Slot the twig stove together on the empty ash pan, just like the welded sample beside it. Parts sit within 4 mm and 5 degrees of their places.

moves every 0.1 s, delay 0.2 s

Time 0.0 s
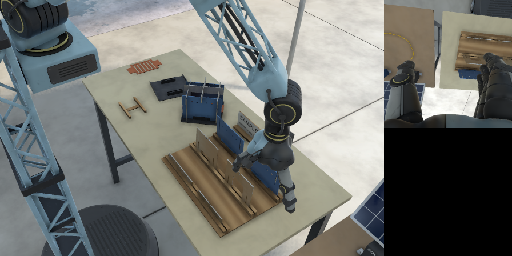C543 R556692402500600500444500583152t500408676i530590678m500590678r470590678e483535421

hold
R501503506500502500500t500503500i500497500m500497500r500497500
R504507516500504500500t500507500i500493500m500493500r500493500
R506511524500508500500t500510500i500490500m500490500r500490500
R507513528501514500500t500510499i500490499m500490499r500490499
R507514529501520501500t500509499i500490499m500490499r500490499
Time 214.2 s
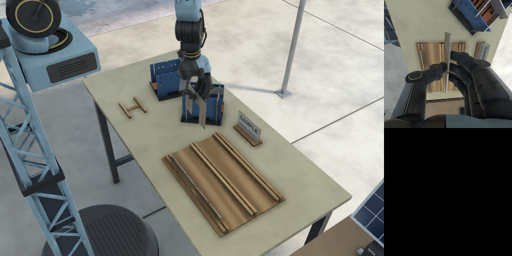C543 R508703520508600504587491549000t500487675i530508678m500508677r470507678e486521515

R475486552501502500500
R475490553501502500500
R475493553500502500500
R475496554500502500500
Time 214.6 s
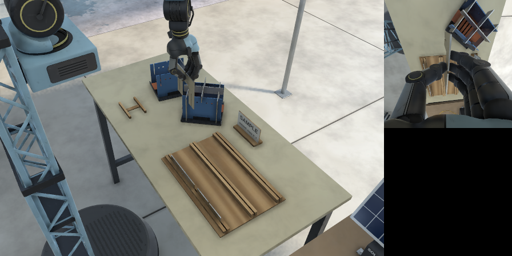C543 R497696542509600504589490545000t500487675i530508678m500508677r470507678e473514526

R475498554501502500500
R474500554501502500500
R475501554501503500500
R474502553e478508530
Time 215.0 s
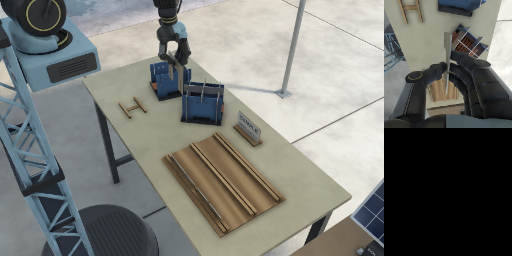C543 R487695565509599504590490542000t500487675i530508678m500508677r470507678e462513540

R475503553500502499500e478509530
R475505553500502499500
R475506553501502499500
R475509553501502500500
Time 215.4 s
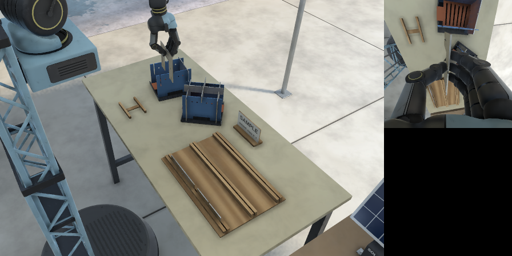C543 R476696588510599504591489539000t500487675i530508678m500508677r470507678e453516554

R476511552
R479515545501501500500
R482517537
R488519523
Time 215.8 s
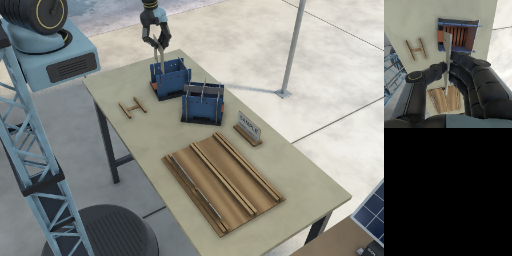C543 R465701610510599504592489537000t500487675i530508678m500508677r470507678e445523566

R495517509
R500510501
Rt500523488i500485493m500489495r500484492
R500499499
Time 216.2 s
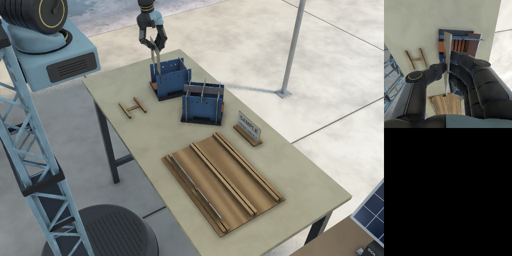C543 R461709619510599504593489536000t500487675i530508678m500508677r470507678e441532576

hold
hold
hold
hold
